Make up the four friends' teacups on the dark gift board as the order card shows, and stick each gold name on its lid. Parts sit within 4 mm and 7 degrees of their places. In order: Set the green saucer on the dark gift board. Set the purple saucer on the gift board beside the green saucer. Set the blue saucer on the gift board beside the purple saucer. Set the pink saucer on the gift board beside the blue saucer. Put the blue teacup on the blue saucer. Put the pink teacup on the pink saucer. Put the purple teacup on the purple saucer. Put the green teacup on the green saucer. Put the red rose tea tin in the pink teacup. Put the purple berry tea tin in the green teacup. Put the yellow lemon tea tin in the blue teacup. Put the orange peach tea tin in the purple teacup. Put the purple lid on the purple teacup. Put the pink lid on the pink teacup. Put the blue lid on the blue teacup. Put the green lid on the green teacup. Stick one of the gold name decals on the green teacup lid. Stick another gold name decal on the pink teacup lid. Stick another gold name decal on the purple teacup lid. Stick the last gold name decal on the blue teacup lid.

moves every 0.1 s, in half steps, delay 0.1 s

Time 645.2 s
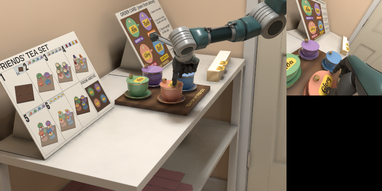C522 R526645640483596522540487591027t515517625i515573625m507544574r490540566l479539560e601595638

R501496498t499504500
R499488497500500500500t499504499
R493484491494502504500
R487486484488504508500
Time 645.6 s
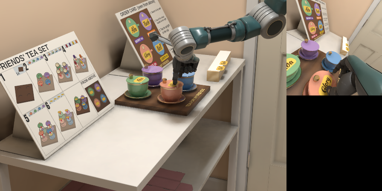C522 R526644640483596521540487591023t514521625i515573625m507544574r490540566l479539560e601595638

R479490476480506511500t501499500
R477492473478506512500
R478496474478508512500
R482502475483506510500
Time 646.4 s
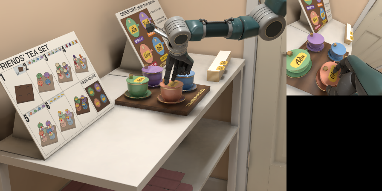C522 R519645632473596503546510588023t515520624i515573625m507544574r490540566l479539560e599596633

R502508496
R502502496
R503494499
R504490506
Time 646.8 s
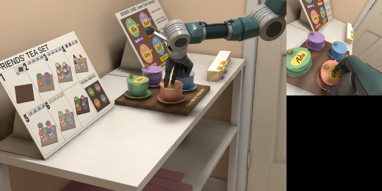C522 R519646631473596503546510588023t515520624i515573625m507544574r490540566l479539560e599596632

R509490519e510498524
R514498523
R510508517
R505512504
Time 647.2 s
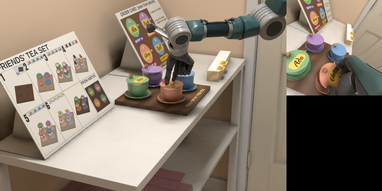C522 R521645635473596503546510588023t515520624i515573625m507544574r490540566l479539560e602596636

R501508498
hold
hold
R499496497
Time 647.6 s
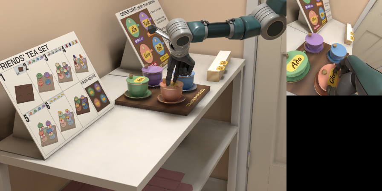C522 R521646636473596503546510588023t515520624i515573625m507544574r490540566l479539560e602596636

R502488496t500503500i500498500
R504480500495500502500t500505500i500495500
R512476503489502506500
R518474508482506508500t500504500i500495500
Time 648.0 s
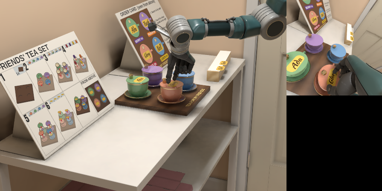C522 R522643636471596500546514588017t515524624i515569625m507543574r490540566l479539560e603596637

R523472512477508508500t500504500i500495500
R521474511477508508500t500504500
R520476510481506509500t500504499i501495499r500500499
R514484504486504507500t501514496i502486496m500500497r500500497l500500498
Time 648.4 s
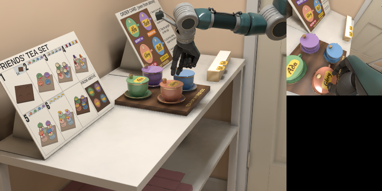C522 R526637638465592486549531581008t516530624i516563625m507543574r490540566l479539560e610598640

R510490502492502503500t500502500i500498500m499500500r499500500l500500499
R504496500496502500500t500506498i500494498m500500499r500500499l500500499
Rt499493502i499508502m500500502r500500501l500500501
Rr500500501
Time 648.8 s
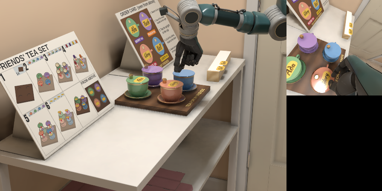C522 R527636639464592483550534580000t516535623i516558624m507543573r490540565l479539559e612598640

hold
hold
Rt500494500i499506500
R499500497501500498500t500489500i499511500
R497502497503498497500t500485500i500515500
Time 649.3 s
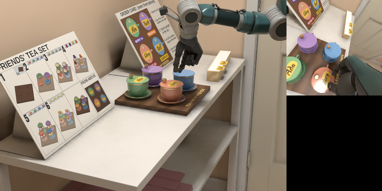C522 R527636639464592484550534580014t515527624i515567625m507544575r490540566l478539559e612598640

R497504497504498495500t500483500i500517500
R497506497504500491500t500482500i500517500
R495506496505500489500t500482500i500518500
R491508496505498487500t500484500i500515500e469490502
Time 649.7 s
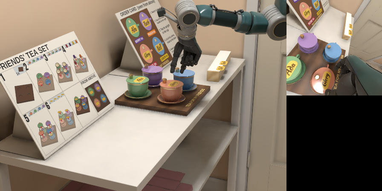C522 R526638638468594486551530581046t515506624i515589626m506544575r490540566l478539559e608597640

R489512495508498486500
R488512497509498484500
R489512495507498483500
R490512498507498483500
